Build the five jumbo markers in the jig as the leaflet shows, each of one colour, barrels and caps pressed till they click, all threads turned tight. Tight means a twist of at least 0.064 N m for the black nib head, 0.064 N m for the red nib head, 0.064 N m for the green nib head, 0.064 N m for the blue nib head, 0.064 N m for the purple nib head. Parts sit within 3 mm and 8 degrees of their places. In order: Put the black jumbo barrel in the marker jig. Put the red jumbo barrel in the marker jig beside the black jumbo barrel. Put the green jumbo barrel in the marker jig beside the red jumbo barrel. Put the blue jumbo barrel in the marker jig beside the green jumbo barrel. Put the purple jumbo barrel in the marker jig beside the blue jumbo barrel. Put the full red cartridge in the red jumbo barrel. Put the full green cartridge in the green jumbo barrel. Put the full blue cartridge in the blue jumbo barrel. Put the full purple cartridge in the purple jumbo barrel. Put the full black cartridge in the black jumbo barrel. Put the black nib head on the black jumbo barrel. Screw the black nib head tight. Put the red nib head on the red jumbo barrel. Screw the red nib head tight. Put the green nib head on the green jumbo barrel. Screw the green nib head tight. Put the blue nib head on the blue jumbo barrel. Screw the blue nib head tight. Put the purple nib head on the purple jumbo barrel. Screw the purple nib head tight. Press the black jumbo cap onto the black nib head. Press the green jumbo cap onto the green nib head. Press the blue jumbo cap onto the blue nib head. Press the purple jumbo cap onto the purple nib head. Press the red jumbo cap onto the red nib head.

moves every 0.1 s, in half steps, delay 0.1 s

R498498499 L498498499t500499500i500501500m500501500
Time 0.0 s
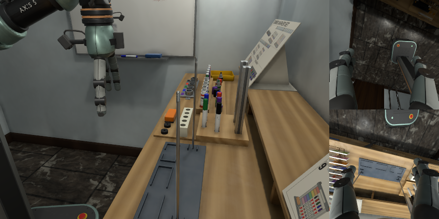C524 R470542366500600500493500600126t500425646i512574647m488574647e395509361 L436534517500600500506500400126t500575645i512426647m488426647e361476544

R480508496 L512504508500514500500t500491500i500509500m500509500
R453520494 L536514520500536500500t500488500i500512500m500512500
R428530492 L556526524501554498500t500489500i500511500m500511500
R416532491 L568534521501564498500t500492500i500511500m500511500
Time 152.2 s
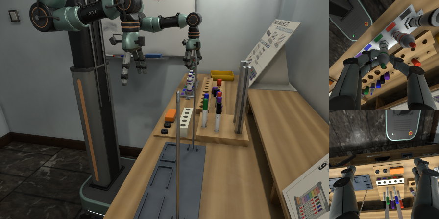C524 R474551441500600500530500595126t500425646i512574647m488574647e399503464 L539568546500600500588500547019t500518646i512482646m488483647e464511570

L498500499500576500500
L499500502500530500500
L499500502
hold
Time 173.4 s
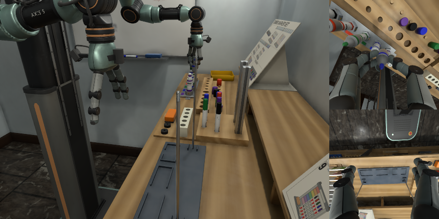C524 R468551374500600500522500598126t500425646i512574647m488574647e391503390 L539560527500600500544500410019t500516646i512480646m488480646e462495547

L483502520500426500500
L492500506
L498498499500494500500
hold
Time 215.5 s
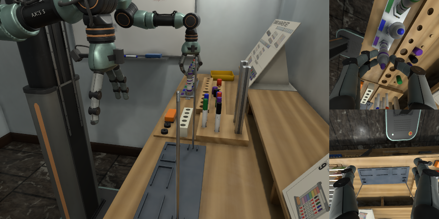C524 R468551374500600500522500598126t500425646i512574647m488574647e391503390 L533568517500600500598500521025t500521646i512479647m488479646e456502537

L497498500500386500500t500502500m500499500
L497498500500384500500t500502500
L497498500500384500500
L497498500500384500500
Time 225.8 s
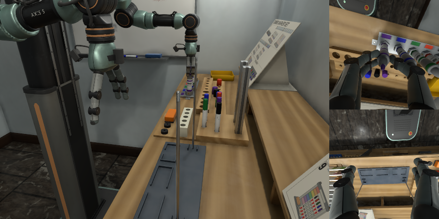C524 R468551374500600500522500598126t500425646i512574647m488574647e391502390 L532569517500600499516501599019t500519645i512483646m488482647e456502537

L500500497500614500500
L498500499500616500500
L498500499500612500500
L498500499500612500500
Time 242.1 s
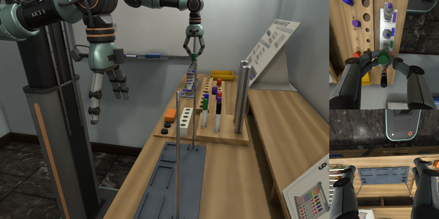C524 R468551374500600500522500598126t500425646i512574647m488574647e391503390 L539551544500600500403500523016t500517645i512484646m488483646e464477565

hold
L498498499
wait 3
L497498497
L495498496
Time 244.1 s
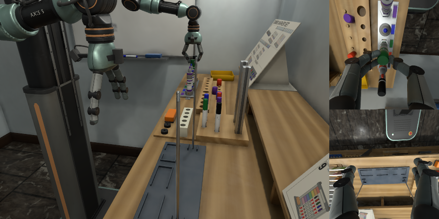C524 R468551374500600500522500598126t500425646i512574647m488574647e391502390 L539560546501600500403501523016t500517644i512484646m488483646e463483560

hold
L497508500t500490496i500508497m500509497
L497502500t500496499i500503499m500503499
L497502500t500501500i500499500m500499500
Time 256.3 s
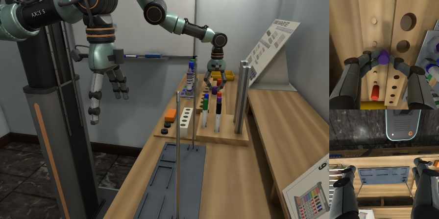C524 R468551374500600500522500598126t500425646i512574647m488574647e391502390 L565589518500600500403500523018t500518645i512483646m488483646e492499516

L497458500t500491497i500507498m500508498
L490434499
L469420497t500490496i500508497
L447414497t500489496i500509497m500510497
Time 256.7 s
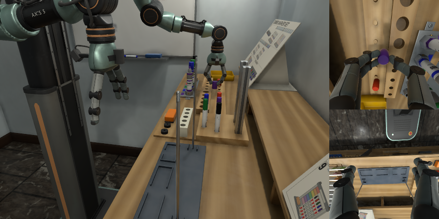C524 R468551374500600500522500598126t500425646i512574647m488574647e391502390 L564580518500600500403500523018t500518645i512484646m488483646e488500519

L434414494t500487495i500510496m500511496
L429418495
L427418493
L429426495
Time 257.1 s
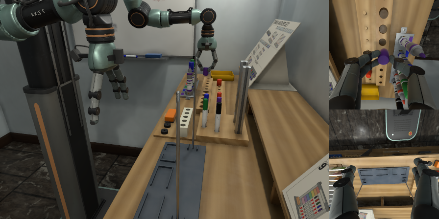C524 R468551374500600500522500598126t500425646i512574647m488574647e391502390 L550561517501600500403501523017t500518645i512484646m488483646e473502530

L429442497
L433460501
L444482505
L459498505
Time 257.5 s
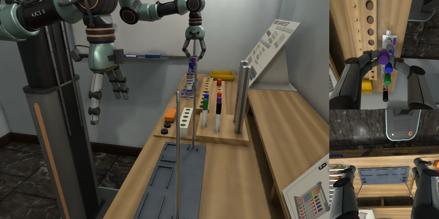C524 R468551374500600500522500598126t500425646i512574647m488574647e391503390 L535550516501600500403501523017t500518645i512484646m488483646e462498543

L480502502t500488496i500508498m500510497
L494500500t500491497i500506498m500508497
hold
hold
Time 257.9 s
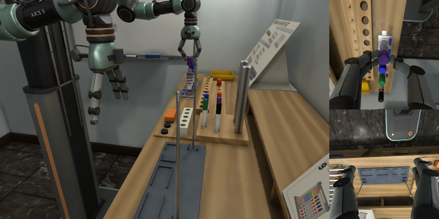C524 R468551374500600500522500598126t500425646i512574647m488574647e391503390 L532551517500600500403500523018t500518645i512484646m488483646e458496547

L499510502
L500522503
L499528502
L498528499
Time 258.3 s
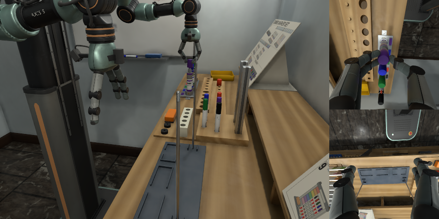C524 R468551374500600500522500598126t500425646i512574647m488574647e391503390 L532554518500600500403500523018t500518645i512484646m488483646e458496546

L497530497
L497526497
L497522497
L497518500t500490496
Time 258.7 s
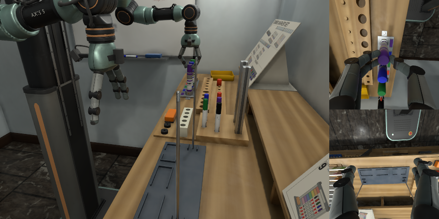C524 R468551374500600500522500598126t500425646i512574647m488574647e391502390 L532560517500600500403500523017t500518645i512484646m488484646e457499542

L497518500t500488496i500507498m500509497
Lt500487496i500508498m500510497
Lt500487495i500510497
hold
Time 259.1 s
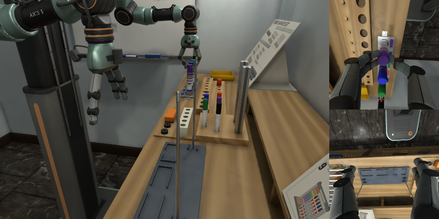C524 R468551374500600500522500598126t500425646i512574647m488574647e391502390 L532560517501600500403501523017t500518644i512484645m488484645e456499541

Lt500490497i500507498m500508498
L497508503t500497499i500502499m500503499
L497502503t500501500i500499500m500499500
L499500502t500502500i500498500m500498500
L497496500t500503500i500497500m500497500
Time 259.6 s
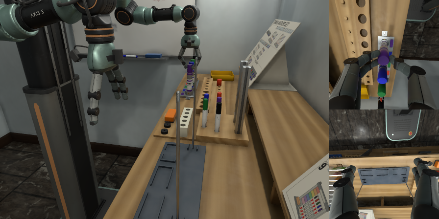C524 R468551374500600500522500598126t500425646i512574647m488574647e391503390 L532560517501600500403501523019t500519644i512484645m488483645e456499542

L497474500t500504500i500496500m500496500
L501450498t500510501i500490501m500490501
L520440488t500508501i500491501
L542446478
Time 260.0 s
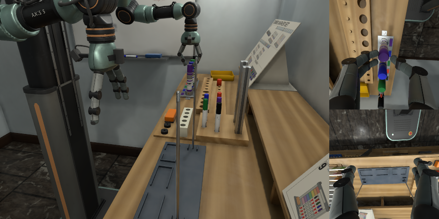C524 R468551374500600500522500598126t500425646i512574647m488574647e391503390 L532555517500600500403500523029t500524645i512479646m488478646e457497544

L566472469i500496500
L578504464502500501500t500501500i500498500
L574536465
L562560474
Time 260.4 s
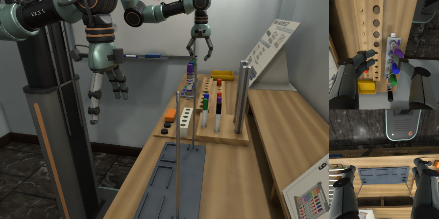C524 R468551374500600500522500598126t500425646i512574647m488574647e391503390 L545550512500600500403500523041t500529645i512472646m488472646e470502533

L548576483
L536582488
L528578492
L524566494
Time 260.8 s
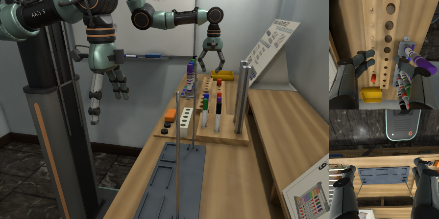C524 R468551374500600500522500598126t500425646i512574647m488574647e391502390 L557565507499600500403499523041t500530645i512472646m488472646e479504519

L518552497
L513538498
L507520498
hold
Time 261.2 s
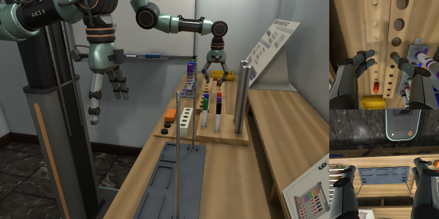C524 R468551374500600500522500598126t500425646i512574647m488574647e391502390 L561577506499600500403499523041t500530645i512472646m488472646e484503514

L497498500
hold
B500501500
B500508500
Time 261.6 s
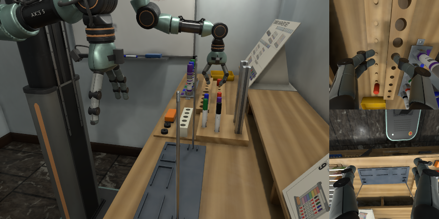C524 R468551374500600500522500598126t500425646i512574647m488574647e391502390 L562578506500600500403500523041t500530645i512472646m488472646e484503514

B501520500
B502535499
B503547499
B503556499
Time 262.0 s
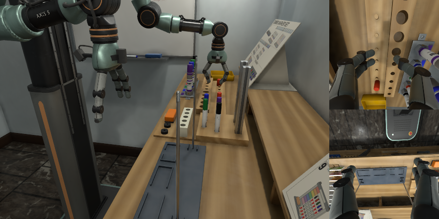C524 R470551380500600501522499598126t500425646i512574647m488574647e393502398 L563577512500600501403500523041t500530645i512472646m488472646e486503521

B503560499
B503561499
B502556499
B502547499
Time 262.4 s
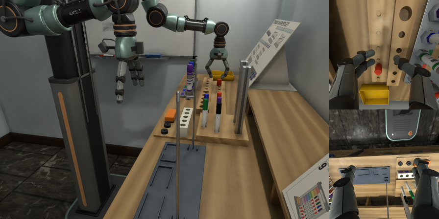C524 R477551406500600500522500597126t500425646i512574647m488574647e400502422 L571578538500600500403500523041t500530645i512472646m488472646e494503545

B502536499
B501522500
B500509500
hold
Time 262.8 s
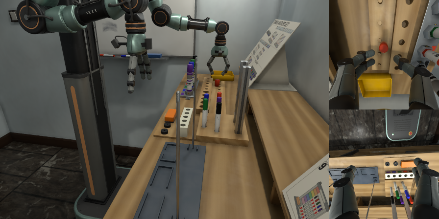C524 R481551422500600499523501597126t500425646i512574647m488574647e404502437 L576578553500600500403500523041t500530645i512472646m488472646e498503561

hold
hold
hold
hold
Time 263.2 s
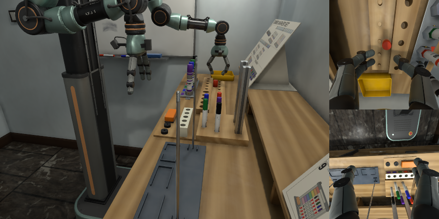C524 R481551420500600500523500597126t500425646i512574647m488574647e404502437 L575578552500600501403500523041t500530645i512472646m488472646e498503561

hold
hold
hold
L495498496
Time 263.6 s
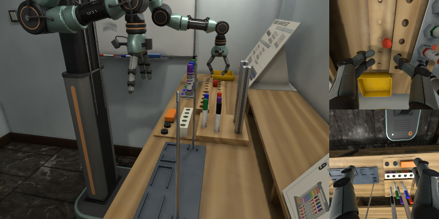C524 R481551422500600500523500597126t500425646i512574647m488574647e404502438 L576578553500600500403500523041t500530645i512472646m488472646e498503561

L487502484
L481508473
L481516476
L486518483
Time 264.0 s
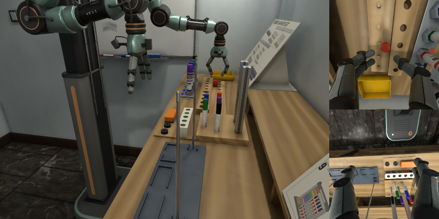C524 R481551421500600500523500597126t500425646i512574647m488574647e404502438 L573579550500600500403500523041t500530645i512472646m488472646e496504559

L492512491
L497502497
hold
hold
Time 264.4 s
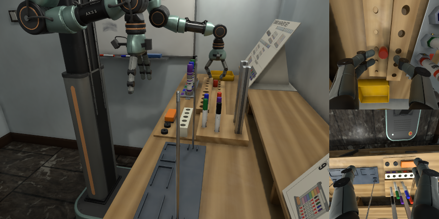C524 R481551421500600500523500597126t500425646i512574647m488574647e404502438 L572582547500600500403500523041t500530645i512472646m488472646e495505557

L497518503t500496500i500504500m500504500
L499536504t500495500
L500534503t500495500i500505500m500505500
L500522500t500495500i500504500m500504500
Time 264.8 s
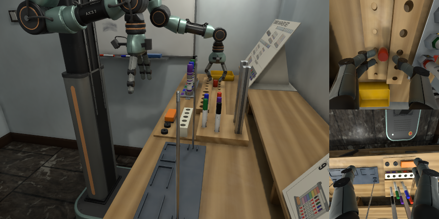C524 R481551421500600500523500597126t500425646i512574647m488574647e404502438 L572587548500600500403500523035t500526645i512475646m488475646e496504557

Lt500495500i500504500m500504500
L497500500t500495500i500504500m500504500
L497498500t500495500i500504500m500504500
Lt500495500i500504500m500504500
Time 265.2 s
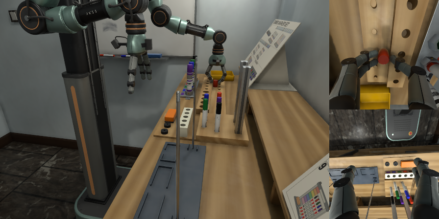C524 R481551421500600500523500597126t500425646i512574647m488574647e404502438 L572589548500600500403500523024t500521645i512479646m488479646e498504556

Lt500495500i500504500m500504500
Lt500501500i500501500m500504500
Lt500501500i500499500m500505500
Lt500495498i500503499m500502499
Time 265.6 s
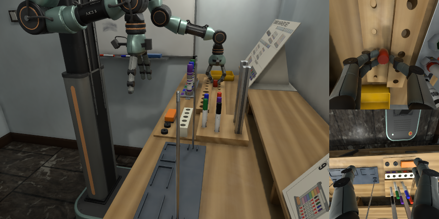C524 R481551421500600500523500597126t500425646i512574647m488574647e404502438 L572589548500600500403500523020t500519646i512481647m488483647e498504556

Lt500488496i500507498m500504498
hold
L497494500t500489496i500508497m500507497
L497470500i500509497m500508497
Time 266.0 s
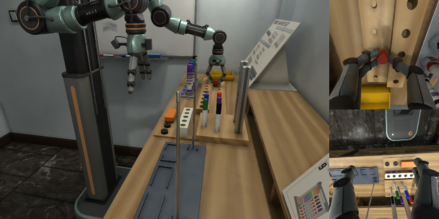C524 R481551421500600500523500597126t500425646i512574647m488574647e404502438 L572589548500600500403500523017t500516645i512481646m488482646e498504556

L496442502
L479424509500498500500t500490496
L460418519t500488495i500510497m500509497
L445416524t500487495i500511497m500510497
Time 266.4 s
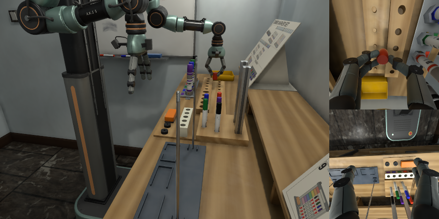C524 R481551421500600500523500597126t500425646i512574647m488574647e404502438 L569576549500600500403500522016t500516645i512482646m488483646e493505560

L439416529t500486494i500512496m500511496
L436420530
L436424530
L436434530
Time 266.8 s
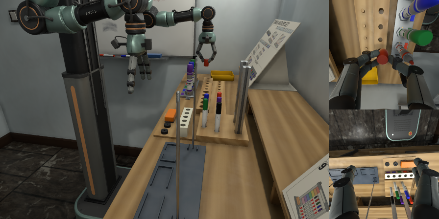C524 R481551421500600500523500597126t500425646i512574647m488574647e404502438 L556559555501600500403501523016t500516645i512482646m488483646e481505573

L436452527
L444476520
L454494514
L472500505
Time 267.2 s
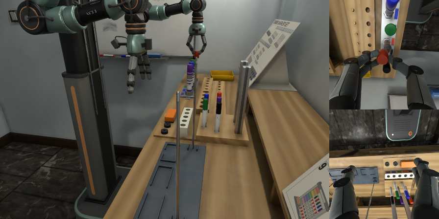C524 R481551421500600500523500597126t500425646i512574647m488574647e404503438 L544551560500600500403500523016t500515645i512482646m488483646e472499589

hold
hold
L500498500
L500500500
